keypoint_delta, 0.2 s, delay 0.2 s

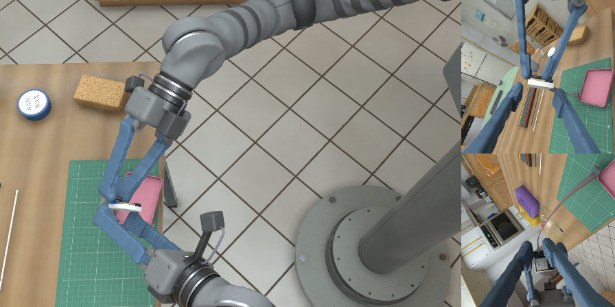R -172 745 257, -48 40 -78, 50 85 13, 16. L -165 756 213, -71 33 62, 51 85 13, 52. Camera 1808, 1 92 40, 100 -1 0

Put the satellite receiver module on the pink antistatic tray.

R489495494525519495505492496 L534490456504498505500503498
